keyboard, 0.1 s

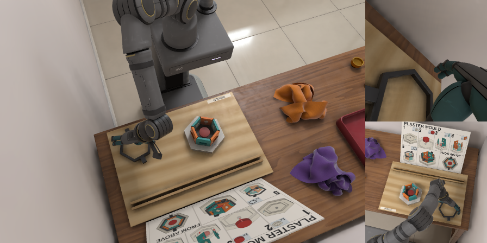R -178 827 283, 0 99 15, -100 0 -2, 81, tips 12 -30 91, 18 108 91, 3 107 94. Base. Camera 870, -1 91 41, 100 1 0

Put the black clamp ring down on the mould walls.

> x1
